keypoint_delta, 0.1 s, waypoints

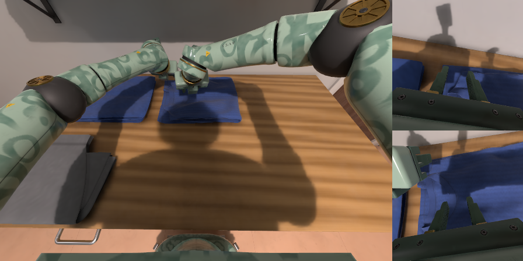R -26 375 478, -11 84 54, 99 2 16, 38. L -125 389 602, 5 74 66, 100 0 -8, 39. Base. Head 0 54. Camera 1210, 0 81 58, 100 0 0

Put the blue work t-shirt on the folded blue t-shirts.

R430508446501500499501500499 L489502503498501499498501498 B500500500 E500495
